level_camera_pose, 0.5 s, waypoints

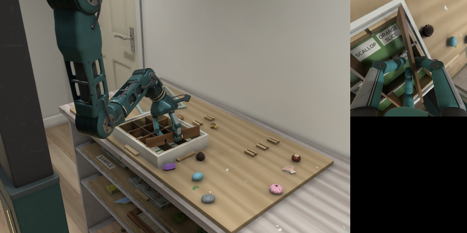R -13 624 1086, 29 91 -30, -38 -18 -91, 18, tips 0 -16 152, 15 9 153, -15 9 153. Base. Camera 694, 0 45 90, 100 1 0
R497656521529591470462482409018t500500500i500500500m500500500 B500500500

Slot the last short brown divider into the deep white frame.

R497655521522595478457489410031t500494500i505503499m492505500
